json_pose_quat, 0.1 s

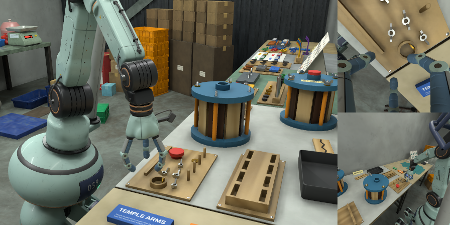R 314 -143 67, 2 5 -100, 38 -92 -4, 67, tips 0 -49 147, 33 19 147, -33 19 147. Base. Camera 698 -905 516, -36 87 -33, 92 38 0
{"arm": {"position": [0.314, -0.143, 0.067], "rotation": [0.023, -0.981, -0.194, -0.017], "gripper": 0.067, "thumb": [0.000, -0.049, 0.147], "index": [0.033, 0.019, 0.147], "middle": [-0.033, 0.019, 0.147]}, "base": [0.000, 0.000, 0.000]}

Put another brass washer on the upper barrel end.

{"arm": {"position": [0.321, -0.142, 0.066], "rotation": [0.028, -0.983, -0.179, -0.023], "gripper": 0.046, "thumb": [0.000, -0.037, 0.147], "index": [0.022, 0.013, 0.147], "middle": [-0.022, 0.013, 0.147]}}
